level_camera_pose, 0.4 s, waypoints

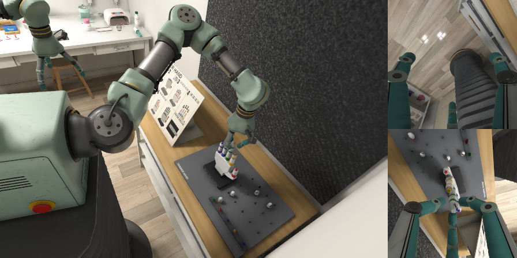R 210 583 508, 0 100 -1, -95 0 31, 29, tips 0 -23 146, 19 11 146, -19 11 146. L -469 483 709, 0 100 0, 96 0 27, 142, tips 0 82 147, 71 -41 147, -71 -41 147. Base. Camera 820, 8 71 70, 99 -11 0
R553646377500600499405500531029t500500500i500500500m500500500 L383621427500600500596500527142t500500500i500500500m500500500 B500500500

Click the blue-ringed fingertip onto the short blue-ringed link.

R562637371499600499411500546042t500494501i505503500m495503500
